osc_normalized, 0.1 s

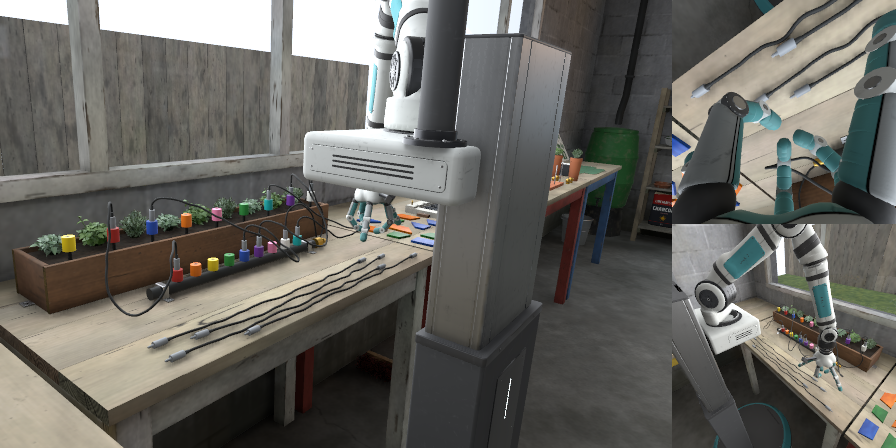R 362 -306 81, 0 1 -100, 99 13 0, 22, tips 0 -19 133, 113 -37 129, 11 15 132, -11 15 133, -112 -37 129. Base. Camera -383 826 455, 59 -77 -25, -78 -62 5

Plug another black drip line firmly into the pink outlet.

[0.001, -0.002, -0.050, 0.000, 0.000, 0.000, 0.72, 0.000, 0.000, 0.000, 0.000, 0.000, 0.000, 0.000, 0.000, 0.000, 0.000, 0.000, 0.000, 0.000, 0.000, 0.000, 0.000, 0.000, 0.000]
